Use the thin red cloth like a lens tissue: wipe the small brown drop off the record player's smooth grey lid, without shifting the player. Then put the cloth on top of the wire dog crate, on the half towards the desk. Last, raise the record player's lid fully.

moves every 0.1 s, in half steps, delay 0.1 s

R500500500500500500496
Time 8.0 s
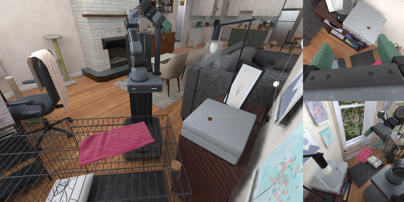C532 R529519495578558477494470405094e459513581

R498504497500502500500
R492510491502504499500
R486518483502508496500
R489516486502508496500
hold
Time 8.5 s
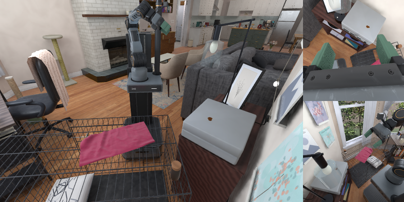C532 R527522493578557475490472405090e460513582

R499500498
hold
hold
R499500498
R497506492500502500500
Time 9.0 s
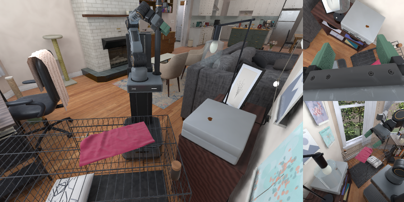C532 R527522492578557474489472405090e461513582

R495512482502506499500
R490524463505510497500
R484538446508516495500
R478554426512522492500
R472562413513524491500
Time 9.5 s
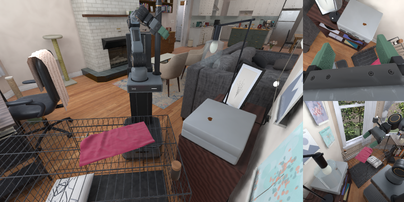C532 R524528484577556469479476405090e465512580

R464572404514526489500
R461578404514528489500
R458582406515530490500
R454584408515530493500
R450584408513528494500
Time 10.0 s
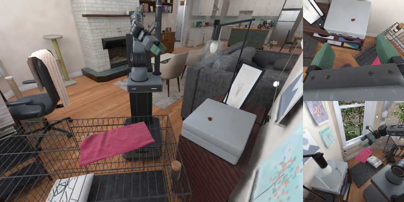C532 R515548460573554459455492411090e474504565

R446586413513528494500
R444588417511530495500
R443590420509530496500
R440590422511528498500
R436592424510528501500
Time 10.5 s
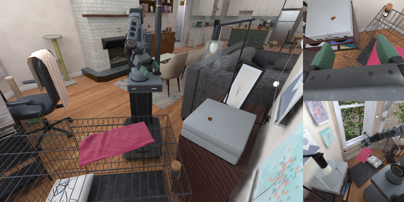C532 R501570438564556447435504425090e475501540

R434594428509528503500
R432592432509528503500
R430592436508526505500
R429594439506526506500
R427596443507526507500
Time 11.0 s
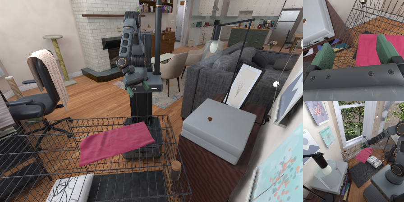C532 R483594421549562439419508442090e471506515

R424596445508526509500
R423594448507524510500
R422594450507524510500
R423592455507522510500
R426588460505520508500
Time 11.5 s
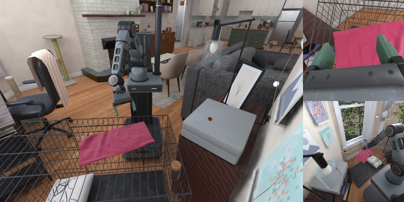C532 R463619407530570435408505462090e463519494

R435574466503518508500
R449558473503514508500
R465536482502510506500
R479522490
R491510494
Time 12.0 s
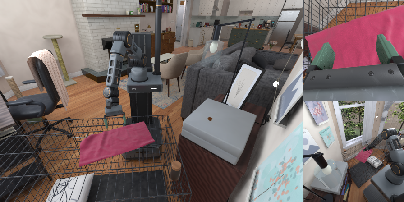C532 R450635401518573434404500474090e457531483

R498502497
hold
hold
hold
R499508496
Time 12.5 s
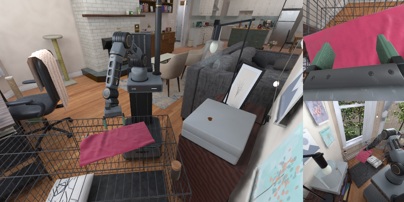C532 R449636400518573434404500474090e456533482

R499520491
R499538484500502500500
R500554478
R500568478
R500574481
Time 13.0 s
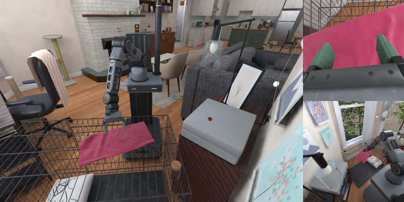C532 R449645397517573434403500475090e455539478

R498564487
R498556494
R498540497
R499528498
R500514500
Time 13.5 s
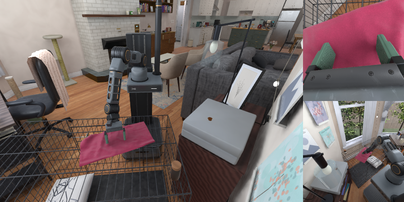C532 R449659394518573434403500474090e454552471

hold
hold
hold
R501504502501500502490
R501504502501500502490
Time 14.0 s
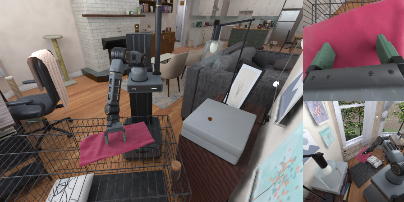C532 R449660394517573434403500474090e454553471

R499506503502500499490
hold
hold
R501508502501500502490
R501508502501500502490
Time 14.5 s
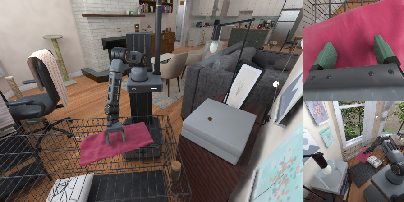C532 R448660394517573434403500474076e454553471

R501508502502500499490
R500508500502500499490
R500506500501500502490
R501506502501500502490
R501508502502500499490
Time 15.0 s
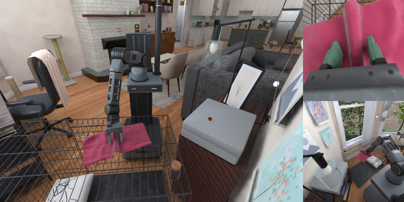C532 R449660394517573434403499474050e454553471

R499508503502500499490
R499506503503500501490
R501508502501500502490
R501508502500500500490
R501506502502500499490
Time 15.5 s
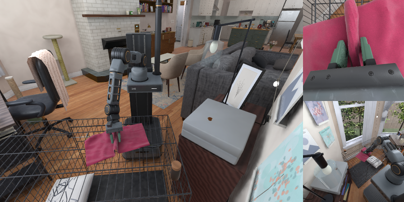C532 R449660394517573433403499474026e454553471

R499508503503500501490
R501508502501500502490
R501508502500500500493
R501506502502500499495
hold
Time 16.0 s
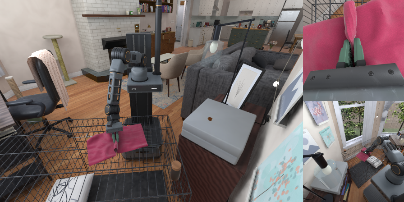C532 R449660394517573433403499474006e454553471

R501508502
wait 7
R501506502
hold
R501508502
hold
hold
hold
hold
R501506502
hold
R501508502
hold
hold
hold
hold
R501506502
hold
R501508502
hold
hold
hold
hold
R501506502
hold
hold
R504498502
R506484501
R510460501
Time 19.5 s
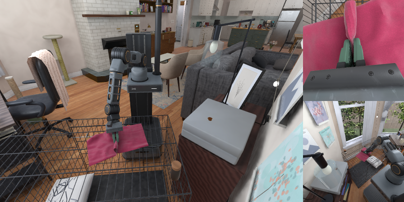C532 R449659394517573434403500474006e454553471

R516436502
R525412503
R534394501500498500500
R543384503500496500500
R551384505502494499500
